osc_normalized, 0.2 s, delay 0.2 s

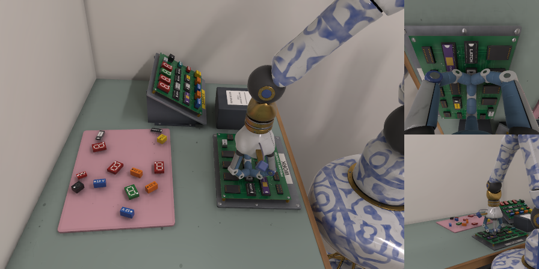R 383 -16 24, 0 0 -100, 87 -49 0, 0, tips 0 -8 129, 7 3 129, -8 4 129. Base. Camera 526 540 594, -3 -78 -63, -100 0 6

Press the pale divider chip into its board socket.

[-0.002, 0.001, 0.086, 0.000, 0.000, 0.000, 0.80, 0.000, -0.010, 0.003, 0.011, 0.008, 0.002, -0.012, 0.006, 0.002, 0.000, 0.000, 0.000]
